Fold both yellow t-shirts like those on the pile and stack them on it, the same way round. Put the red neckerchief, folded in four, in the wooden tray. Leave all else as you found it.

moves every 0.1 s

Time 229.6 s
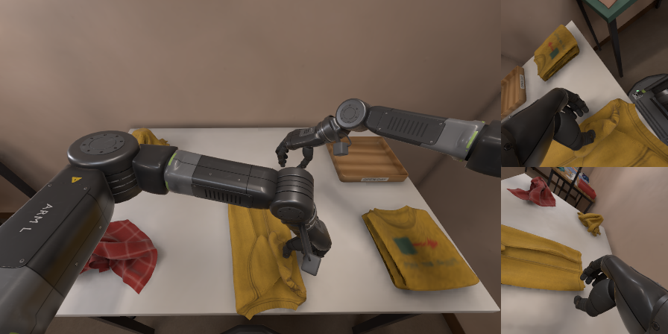C546 R534614361492600503406491533033t515523624i521571625m504570625r487571621l473573609e607550294 L531626298469595498405469492036t515479624i521428625m504428625r487428622l473425609e445563309 E500542

L497517499500500500500
L494512499
L491504499
L486498499
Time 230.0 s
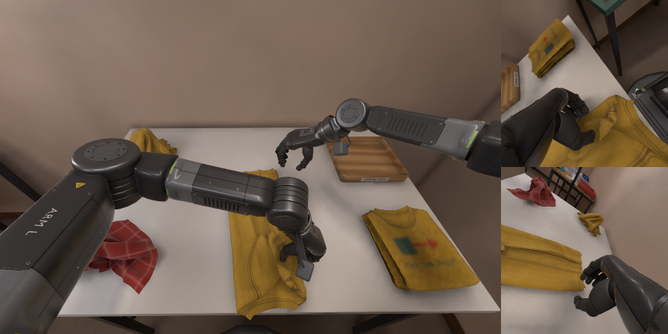C546 R534614361492600503406491533033t515523624i521571625m504570625r487571621l473573609e607550294 L529631298469595498405469492036t515479624i521428625m504428625r487428622l473425609e444566309 E500542

R499499499 L482496498e483494500
Re499497501 L480496498
L481497498
L481497498
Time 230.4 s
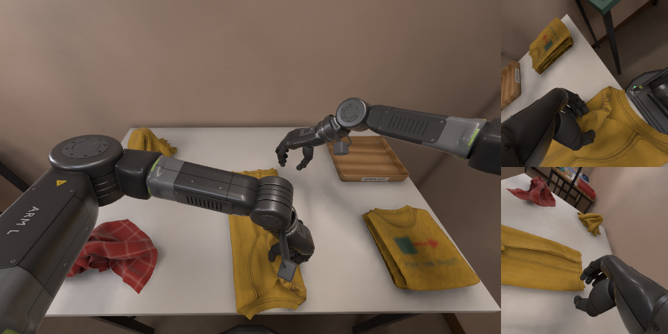C547 R534613361492600503406491533033t515523624i521571625m504570625r487571621l473573609e607549294 L522630298469595498405469492036t515479624i521428625m504428625r487428622l473425609e437564309 E500542

L481497498
L482498498
L482499498
L482500498
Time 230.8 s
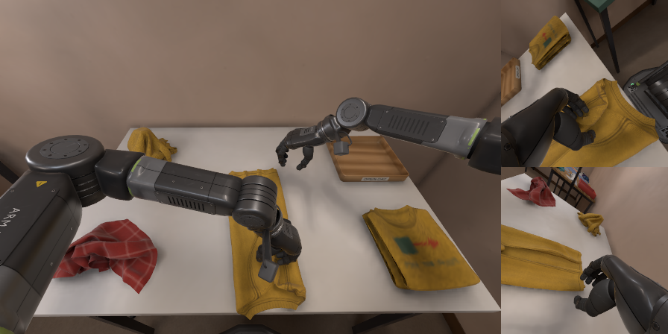C547 R534613360492600503406491533033t515523624i521571625m504570625r487571621l473573609e608549294 L515629297469595498405469492036t515479624i521428625m504428625r487428622l473425609e430564307 E500542

L482501497
L482501497
L482501498
L481501498
